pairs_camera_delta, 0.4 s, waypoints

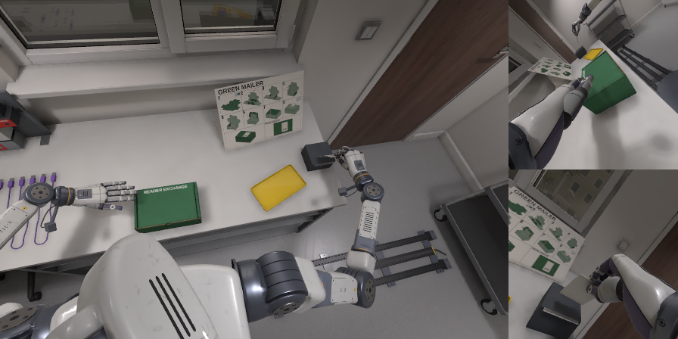R 347 -55 1034, -25 -24 94, -6 -96 -26, 0, tips 15 43 124, 21 54 125, 3 54 125, -12 49 121, -28 51 109. L -533 134 934, 9 37 92, -95 30 -2, 30, tips 55 -104 74, 27 -144 97, 4 -154 102, -17 -145 97, -40 -123 85. Base. Camera 1793, 12 -43 -89

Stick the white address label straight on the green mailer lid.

R: position x=-144 y=+16 z=-44 rotation rx=-11.9 ry=+2.0 rz=-2.3 thumb thumb_x=+1 thumb_y=+10 thumb_z=-3 index index_x=-1 index_y=-7 index_z=-2 middle middle_x=+0 middle_y=-4 middle_z=-2 ring ring_x=+0 ring_y=+0 ring_z=+0 little little_x=+0 little_y=+0 little_z=+0 | L: position x=+0 y=+0 z=+0 grip=-1 thumb thumb_x=+0 thumb_y=+0 thumb_z=+0 index index_x=+0 index_y=+0 index_z=+0 middle middle_x=-1 middle_y=+1 middle_z=+0 ring ring_x=+0 ring_y=+1 ring_z=+1 little little_x=+0 little_y=+0 little_z=+0 | base forward=+0 left=+0 turn_left=+0.0
